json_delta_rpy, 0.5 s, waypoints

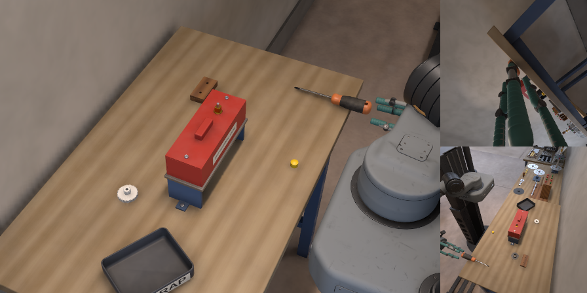R 154 -435 21, 100 -4 -9, -9 0 -100, 46. Base. Camera 70 694 1059, 28 -61 -74, -91 -42 0

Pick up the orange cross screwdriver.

{"arm": {"position": {"x": 46.4, "y": -2.2, "z": -6.0}, "rotation": {"roll": 0.2, "pitch": -1.4, "yaw": -0.1}}}
